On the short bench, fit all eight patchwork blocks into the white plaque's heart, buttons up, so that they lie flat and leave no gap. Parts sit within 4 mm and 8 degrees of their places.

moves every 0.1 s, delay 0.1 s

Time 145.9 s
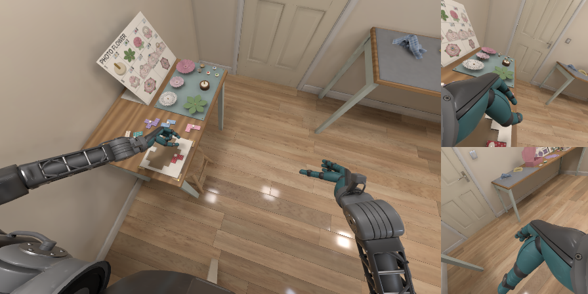C567 R577633288455570556589529535096t515488623i521606624m504606625r487607622e600628171 L445668329580560495501491400011t515471625i515434626m506457574r490460566e354589252

L477501513496482501500e502530465
L473504513497481501500e505532464
L470506512497480501500
L467508510497480502500
L464510508497480503500
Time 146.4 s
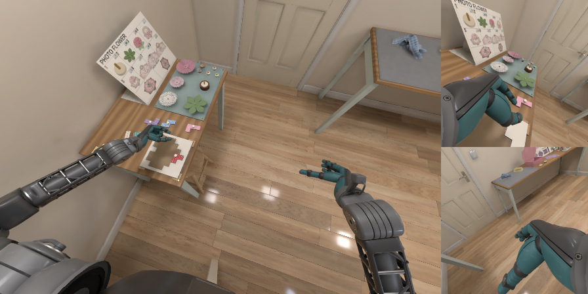C567 R577633288455570556589529535096t515488623i521606624m504606625r487607622e600628171 L433669335577561517532485407011t515471625i515434626m506457574r490460566e355603235

L462512506497480504500
L461512504498481504500
L460512502498481504500e516522477
L458512500498481505500e517520479
L457512499498481505500e518519481
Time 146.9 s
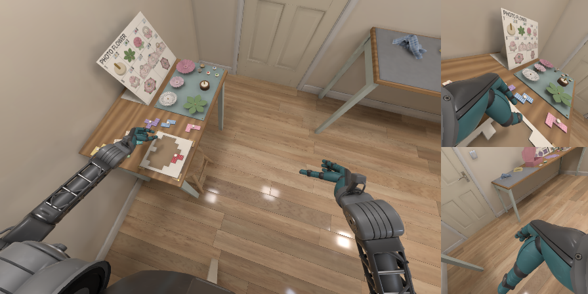C567 R577633288455570556589529535096t515488623i521606624m504606625r487607622e600628171 L412675339564567538563483424011t515471625i515434626m506457574r490460566e363617220

L456512496498481505500e519518482
L455511494498480505500e519517484
L455510492498481506500e518515485
L455510490499481506500e518514487
L454509488499481506500
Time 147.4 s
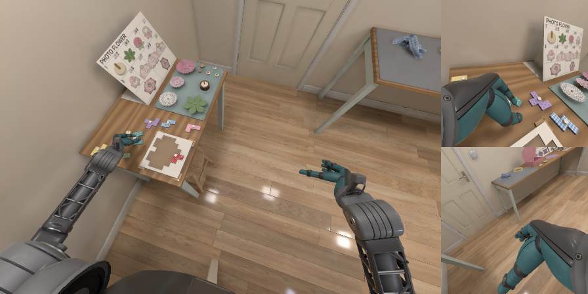C567 R577633288455570556589529535096t515488623i521606624m504606625r487607622e600628171 L388682336541574553586487451011t515471625i515434626m506457574r490460566e372625211

L454507486499481506500
L458505485499483506500e515510492
L463504485499484506500e512508494
L471503488499488505500
L481501492500492504500
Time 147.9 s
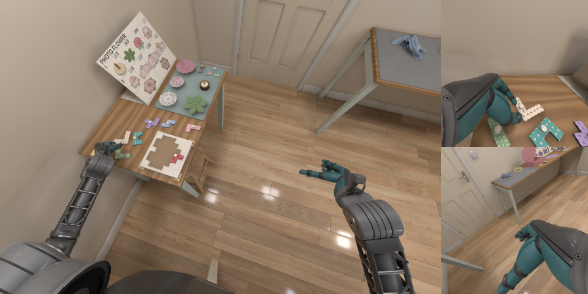C567 R577633288455570556589529535096t515488623i521606624m504606625r487607622e599628171 L364685329514578561598497481011t515471625i515434626m506457574r490460566e380631206

L490500495500496502500
L497500498500498501500
hold
hold
L500501500
